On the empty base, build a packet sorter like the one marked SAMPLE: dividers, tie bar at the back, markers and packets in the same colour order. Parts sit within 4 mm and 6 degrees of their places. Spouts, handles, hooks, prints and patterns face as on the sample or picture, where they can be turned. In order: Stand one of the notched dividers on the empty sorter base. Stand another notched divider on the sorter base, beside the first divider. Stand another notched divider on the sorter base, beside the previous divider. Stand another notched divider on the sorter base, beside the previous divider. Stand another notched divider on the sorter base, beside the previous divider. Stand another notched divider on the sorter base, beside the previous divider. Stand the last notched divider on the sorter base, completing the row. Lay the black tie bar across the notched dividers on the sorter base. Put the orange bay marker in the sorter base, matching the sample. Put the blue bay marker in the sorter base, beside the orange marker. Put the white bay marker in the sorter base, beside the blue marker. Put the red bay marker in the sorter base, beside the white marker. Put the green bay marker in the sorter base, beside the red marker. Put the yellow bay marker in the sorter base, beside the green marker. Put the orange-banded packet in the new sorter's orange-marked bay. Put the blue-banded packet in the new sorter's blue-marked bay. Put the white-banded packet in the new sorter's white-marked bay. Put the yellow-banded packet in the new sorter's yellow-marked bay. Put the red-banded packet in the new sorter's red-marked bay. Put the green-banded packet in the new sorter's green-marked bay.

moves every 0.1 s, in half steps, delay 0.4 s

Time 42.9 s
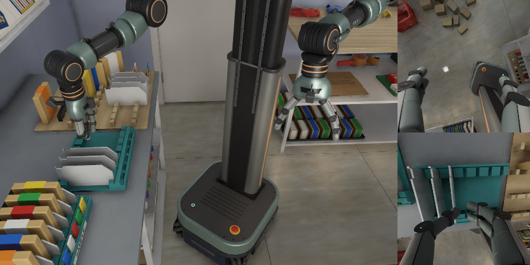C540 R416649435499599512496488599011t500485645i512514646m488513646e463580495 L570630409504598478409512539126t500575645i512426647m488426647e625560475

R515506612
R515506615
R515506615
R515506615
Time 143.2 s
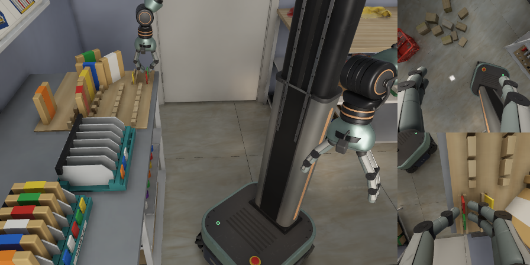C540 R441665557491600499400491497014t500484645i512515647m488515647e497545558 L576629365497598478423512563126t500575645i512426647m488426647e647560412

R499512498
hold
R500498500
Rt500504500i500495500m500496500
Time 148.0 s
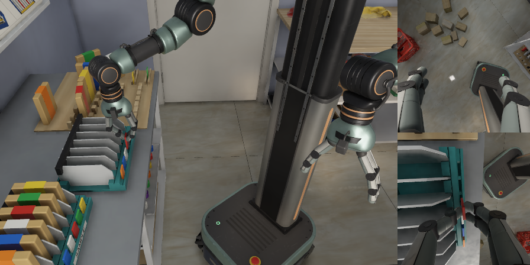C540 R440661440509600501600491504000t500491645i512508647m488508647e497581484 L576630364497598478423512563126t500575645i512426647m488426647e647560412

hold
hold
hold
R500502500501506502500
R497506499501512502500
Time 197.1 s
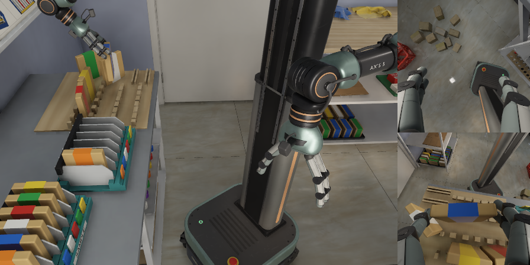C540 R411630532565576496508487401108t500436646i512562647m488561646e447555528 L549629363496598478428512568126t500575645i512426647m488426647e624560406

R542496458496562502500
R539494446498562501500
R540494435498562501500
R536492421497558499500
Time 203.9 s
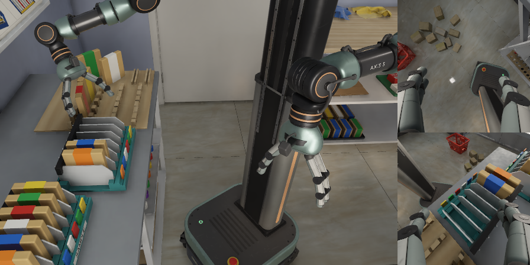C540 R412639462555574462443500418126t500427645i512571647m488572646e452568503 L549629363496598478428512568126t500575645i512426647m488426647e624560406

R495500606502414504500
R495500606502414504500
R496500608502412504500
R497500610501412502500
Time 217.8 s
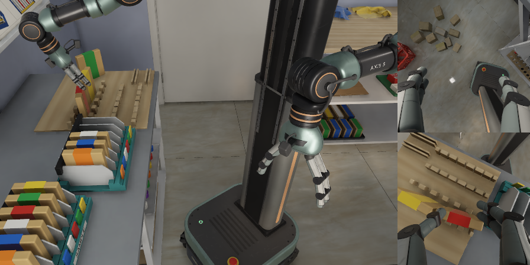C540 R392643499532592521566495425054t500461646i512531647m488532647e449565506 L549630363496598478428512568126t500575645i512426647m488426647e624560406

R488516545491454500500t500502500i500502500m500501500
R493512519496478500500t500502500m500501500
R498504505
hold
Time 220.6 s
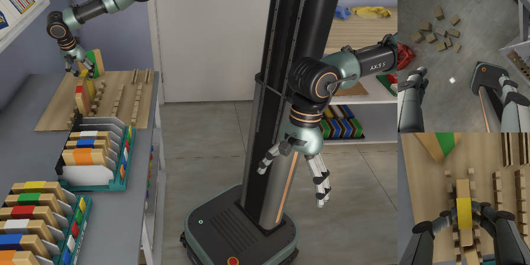C540 R385654523507596526600494498019t500482646i512519647m488519647e453565517 L549629363496598478428512568126t500575645i512426647m488426647e624560406

hold
R501474502
R501448502
R503424501
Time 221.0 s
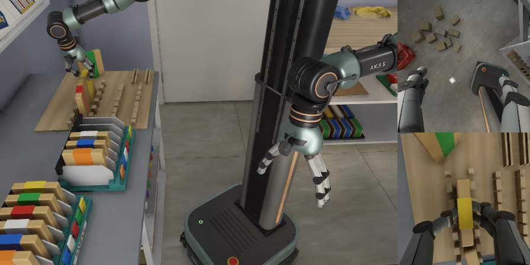C540 R385654523507596526600493498017t500484645i512518646m488518646e453565517 L549629363496598478428512568126t500575645i512426647m488426647e624560406

R504410500
R503404501
R503406501
R504406500
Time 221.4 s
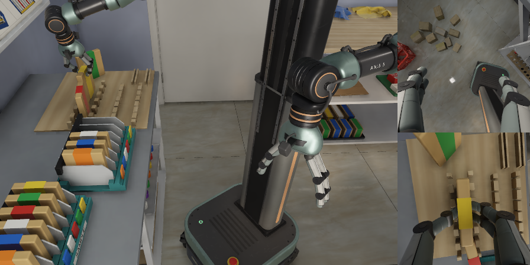C540 R385645523507596526600494498017t500484645i512518646m488518646e455564523 L549629363496598478428512568126t500575645i512426647m488426647e624560406

R507406497500502500500
R522412494500510500500
R540420490500520500500
R567448482499532498500
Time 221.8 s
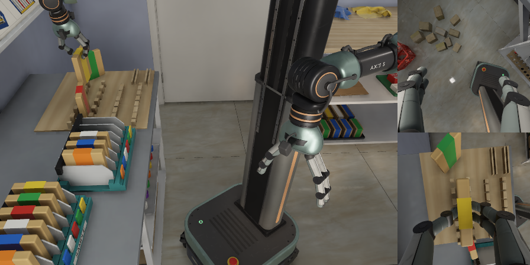C540 R385624523506596526600494498017t500484645i512518646m488518646e456558534 L549629363496598478428512568126t500575645i512426647m488426647e624560406

R588470471499546498500
R600492459499558498500
R596504446499568498500
R586514428497578499500
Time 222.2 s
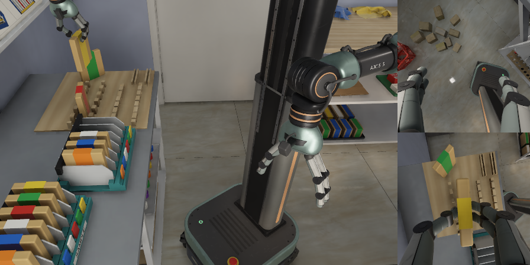C540 R392611521509596525599494485017t500484645i512518646m488518646e456549545 L549629363496598478428512568126t500575645i512426647m488426647e624560406

R573520415497584499500
R557526405499586498500
R539528400500586500500
R521530395500576500500
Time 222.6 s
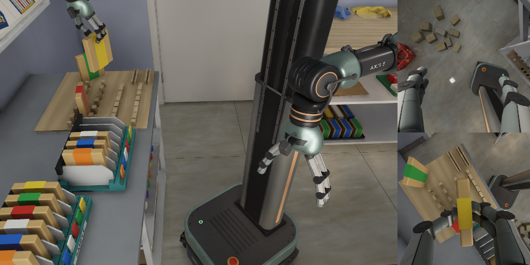C540 R412611510519596518582494443017t500484645i512518646m488518646e461547550 L549629363496598478428512568126t500575645i512426647m488426647e624560406

R510530391499568498500
R494528394499552498500
R481530394500540500500
R472530403499526503500
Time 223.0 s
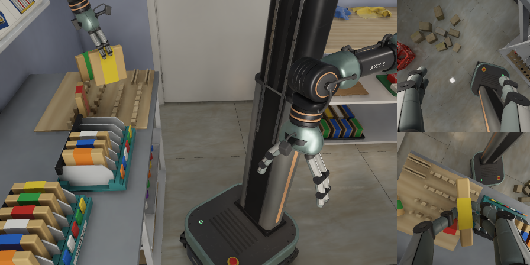C540 R420617489526596504536494407017t500484645i512518646m488518646e466563538 L549629363496598478428512568126t500575645i512426647m488426647e624560406

R471530416499518503500
R480532443500510500500
R487530468500506500500
R495518489
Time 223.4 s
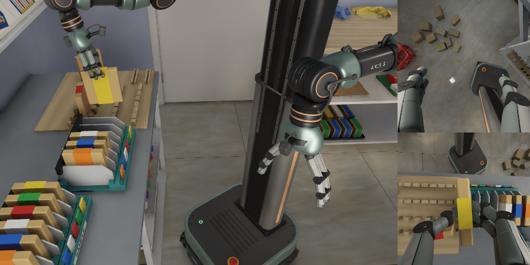C540 R417624468527596495507493400017t500484645i512518646m488518646e467575514 L549629363496598478428512568126t500575645i512426647m488426647e624560406

R500506500
hold
hold
R502512499501500502500
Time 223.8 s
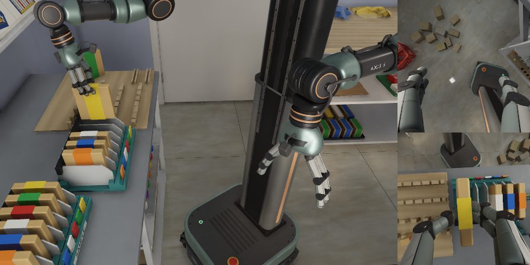C540 R413630459527596494501493400017t500484645i512518646m488518646e466576503 L549630362496598478428512568126t500575645i512426647m488426647e624560406

R502530499
R502550499
R501558502
R501556502
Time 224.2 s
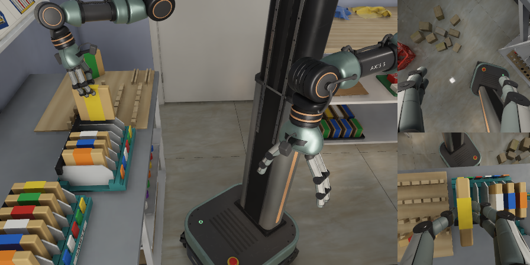C540 R413631459526596494502493400017t500484645i512518646m488518646e466576503 L549629363496598478428512568126t500575645i512426647m488426647e624560406

R500550500
R500544500
R502538499
R503534501
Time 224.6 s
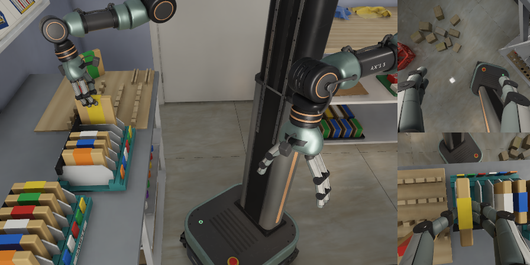C540 R413642459526596494502494400017t500484645i512518646m488518646e467577501 L549630363496598478428512568126t500575645i512426647m488426647e624560406

R503530501
R501516502
R501504502
hold
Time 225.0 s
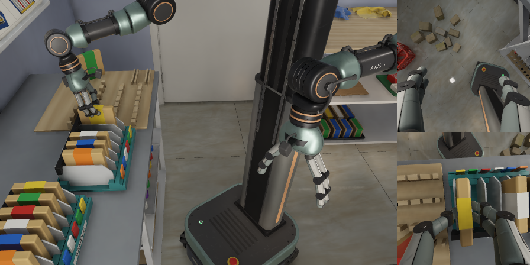C540 R413651459526596494502494400017t500484645i512518646m488518646e467577498 L549630363496598478428512568126t500575645i512426647m488426647e624560406

hold
hold
Rt500508497i500494498m500494498
Rt500503499i500498499m500498499
Rt500499500i500501500m500501500
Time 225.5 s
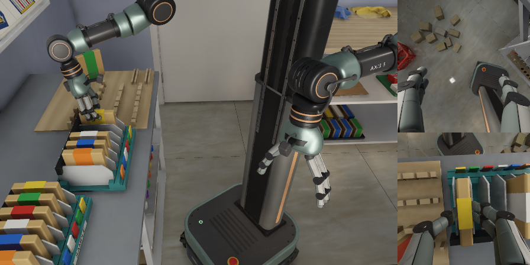C540 R413653459526596494502494400020t500482646i512519646m488519646e467577497 L549630363496598478428512568126t500575645i512426647m488426647e624560406

Rt500498500i500502500m500502500
Rt500497500i500503500m500503500
Rt500496500i500504500m500504500
Rt500489500i500510500m500509500
Rt500490500i500507500m500507500
Ri500505500m500505500
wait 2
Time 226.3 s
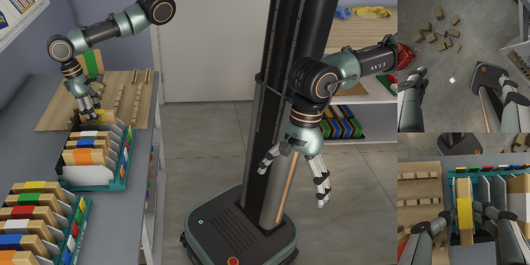C540 R413653459526596494502494400030t500477646i512524647m488524646e467577497 L549630363496598478428512568126t500575645i512426647m488426647e624560406

hold
R502474499
R501450502
R497438508499512498500
R493446514500528496500t500496500i500504500m500504500
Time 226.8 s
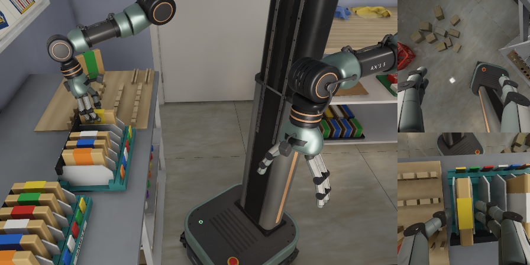C540 R413653459526596494502494400041t500470646i512529647m488529647e467577497 L549630363496598478428512568126t500575645i512426647m488426647e624560406

R487458524500552491500t500487500i500512500m500513500
R482472533498572486500t500480500i500520500m500520500
R476482542495588485500t500475500i500525500m500525500
R475488545492596484500t500474500i500527500m500527500
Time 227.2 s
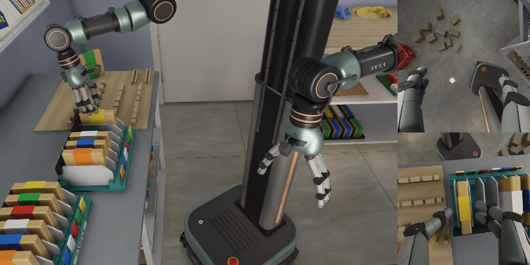C540 R412642461526596491488494401045t500468646i512531647m488530647e467577502 L549630363496598478428512568126t500575645i512426647m488426647e624560406

R477492544489598485500t500479500i500524499m500524499
R477494544487598486500i500516499
R479496545486600489500t500492499
R480496543483598492500t500494499m500503500
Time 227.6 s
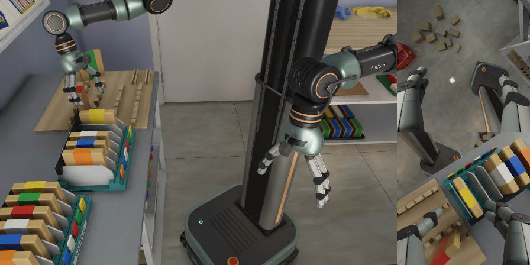C540 R407638468525592470432495427105t500439646i512560647m488560647e464572516 L549630363496598478428512568126t500575645i512426647m488426647e624560406

R480498543480598496500t500497499
R479500541481596498500t500499500
R480502538483592501500
R482504533485584505500
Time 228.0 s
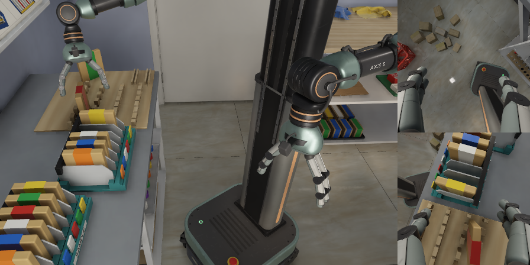C540 R402638476506588452402496481126t500428646i512572646m488571646e468565536 L549629363496598478428512568126t500575645i512426647m488426647e624560406

R484506527486576507500
R486506522488566508500
R487506519490558507500
R489508519492556506500
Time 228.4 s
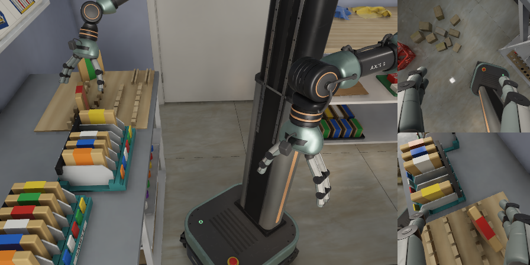C540 R397639484472581449411498545126t500427645i512572646m488572647e477558549 L549629363496598478428512568126t500575645i512426647m488426647e624560406

R489510519492556506500
R487512519493556508500
R486514518494554510500
R487522515497546508500
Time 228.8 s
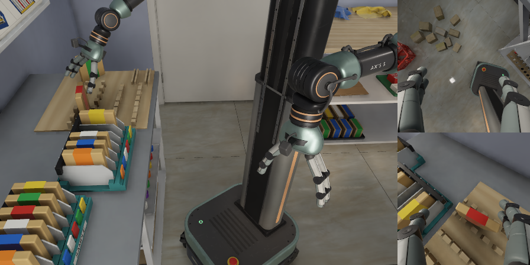C540 R394640489449576460438499578126t500427645i512572646m488572647e483559550 L549629363496598478428512568126t500575645i512426647m488426647e624560406

R493526512499534507500
R496518506500520504500
hold
hold
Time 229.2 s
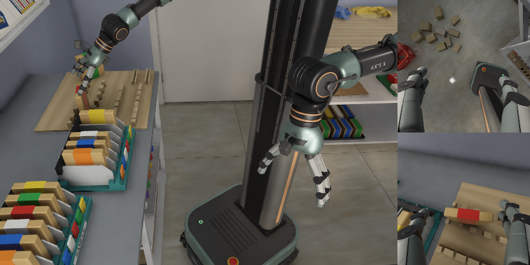C540 R391643493433572479470500595126t500427645i512572646m488572647e490566544 L549629363496598478428512568126t500575645i512426647m488426647e624560406

R501502502
R501514502
R500528500499500498500
R502536499
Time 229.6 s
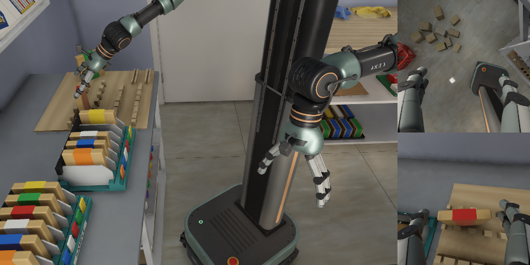C540 R390646494430570485478500598126t500427645i512572646m488572647e492569540 L549629363496598478428512568126t500575645i512426647m488426647e624560406

R502536499
R502522499
hold
hold
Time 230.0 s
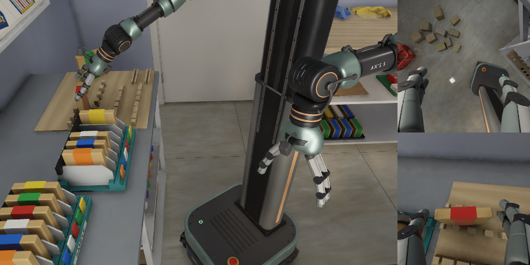C540 R390651494431571484478500598126t500427645i512572646m488572647e492571537 L549629363496598478428512568126t500575645i512426647m488426647e624560406

Rt500505500i500495500m500496500
Ri500494500m500495500
Rt500505500i500495500m500495500
Rt500503500i500495500m500495500
Rt500503500i500495500m500495500
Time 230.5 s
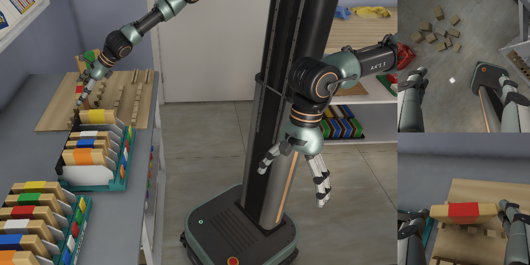C540 R390654494431571484478500598126t500428646i512570646m488571647e492573535 L549629363496598478428512568126t500575645i512426647m488426647e624560406

Rt500503500i500495500m500496500
Rt500500499i500499500m500496500
Rt500501501i500498501m500499501
Rt500506502i500494501m500496501
Rt500512503i500491502m500493502
Rt500512502i500490501m500492501
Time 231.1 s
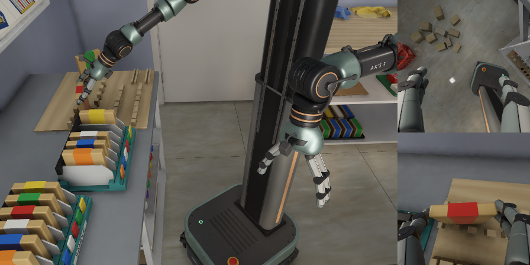C540 R390654494431571484478500598112t500434646i512562647m488562647e492573535 L549629363496598478428512568126t500575645i512426647m488426647e624560406

Rt500512502i500489501m500491501
Rm500491501
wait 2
R500476500
R500450500
R500426500
R500414500
R501408497
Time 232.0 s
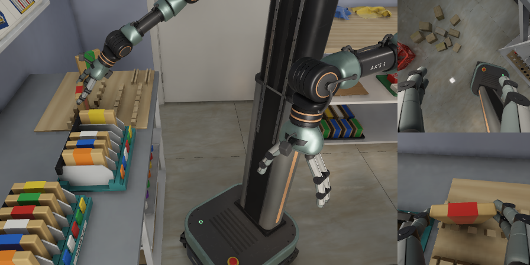C540 R390654494431571484478500598108t500436646i512561647m488561647e492572536 L549629363496598478428512568126t500575645i512426647m488426647e624560406

R504408494500496500500
R508414483500486500500
R515424471501474502500
R523450451499456503500
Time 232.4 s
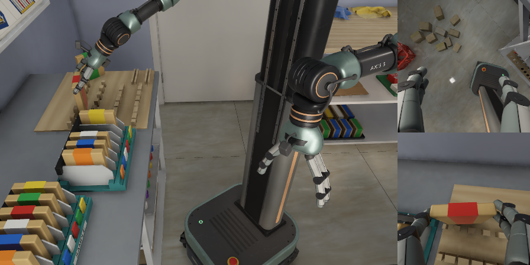C540 R390638494431571484478500598108t500436646i512561647m488561647e489563547 L549629363496598478428512568126t500575645i512426647m488426647e624560406

R532472436497442504500
R531488439497444504500
R529492444498450501500
R525494450500454500500
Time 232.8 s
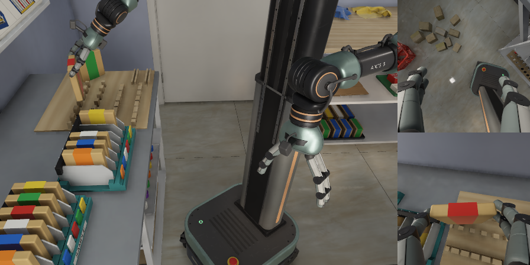C540 R393622490433570476466500594108t500436646i512561647m488561647e481549558 L549629363496598478428512568126t500575645i512426647m488426647e624560406

R523494451500454500500
R523494449498454501500
R524494449498456501500
R526494448500454500500
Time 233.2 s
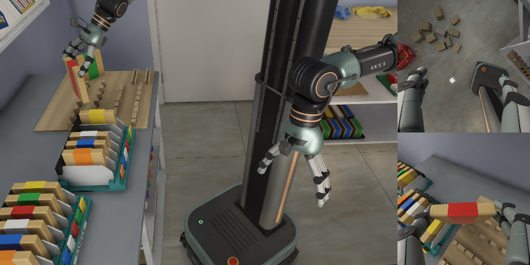C540 R400619476449569450430500572108t500436646i512561647m488561647e479547559 L549629363496598478428512568126t500575645i512426647m488426647e624560406

R529498440500450500500
R532508423502440499500
R534518409503436501500
R532532408503444501500
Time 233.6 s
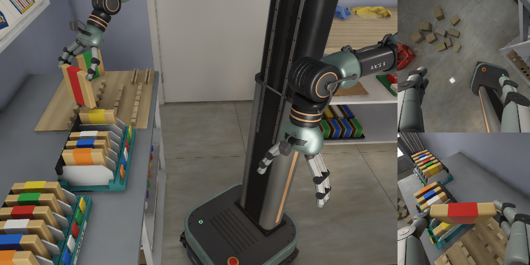C540 R404619466464569437413501550108t500436646i512561647m488561647e478552555 L549629363496598478428512568126t500575645i512426647m488426647e624560406

R527542421504460500500
R520544449504476498500
R509534478502488499500
R505518496
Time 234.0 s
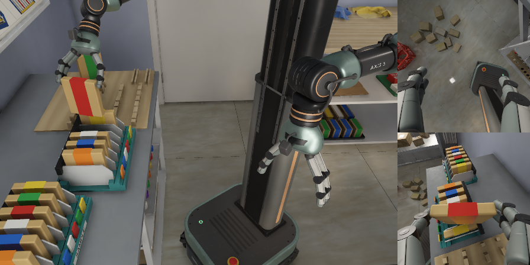C540 R411621450492569428401500511108t500436646i512561647m488561647e478569536 L549629363496597478428512568126t500575645i512426647m488426647e624560406

hold
hold
R501498502
hold
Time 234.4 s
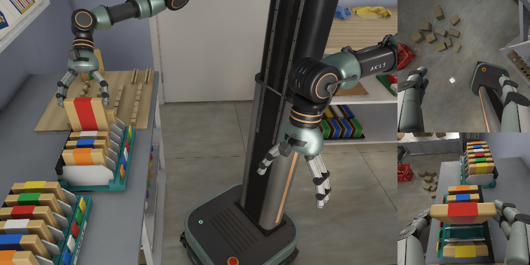C540 R414630440504571429400501495108t500436646i512561647m488561647e478576523 L549630362496598478428512568126t500575645i512426647m488426647e624560406

hold
R501500502
R499500503
hold
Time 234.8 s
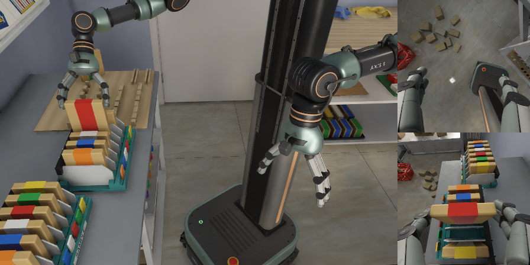C540 R414630441504571429400501495108t500436646i512561647m488561647e478576523 L549629363496598478428512568126t500575645i512426647m488426647e624560406

hold
hold
R504512500
R507530501
